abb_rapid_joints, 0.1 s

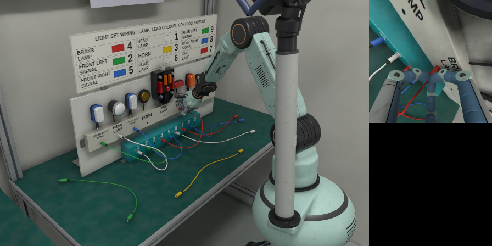R joints 20 27 108 -68 -8 117, 584 -196 135, 63 -13 -77, 29 -87 39, 1, tips 0 -9 133, 5 3 130, -8 7 134. Torso joints 254. Base. Camera -292 937 774, 54 -71 -44, -79 -62 2
MoveAbsJ [20.0,26.8,107.8,-68.4,-8.0,116.8], vmax, fine, tool0;
g_MoveTo 1.0;
Set_thumb [0.0,-9.2,133.1];
Set_index [5.2,3.1,129.7];
Set_middle [-7.8,6.7,134.0];
Set_torso [254.2];
Set_base [0.0,0.0,0.0];

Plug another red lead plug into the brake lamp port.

MoveAbsJ [20.2,26.6,108.2,-68.0,-8.1,116.4], vmax, fine, tool0;
g_MoveTo 0.0;
Set_thumb [0.0,-1.7,127.8];
Set_index [0.4,0.2,126.9];
Set_middle [2.5,-1.1,126.0];
Set_base [0.1,0.0,0.0];
